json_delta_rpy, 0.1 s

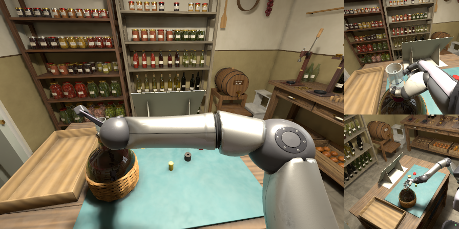R 563 123 263, 41 69 -59, 86 -51 -1, 19, tips 14 16 104, 13 58 105, 5 37 53, -8 36 47. Base. Camera 140 -18 537, 86 -17 -48, -19 -98 0

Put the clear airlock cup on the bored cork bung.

{"arm": {"grip": 0.05, "thumb": {"thumb_x": -1.0, "thumb_y": -8.0, "thumb_z": 2.0}, "index": {"index_x": -0.8, "index_y": 6.1, "index_z": 2.1}}}
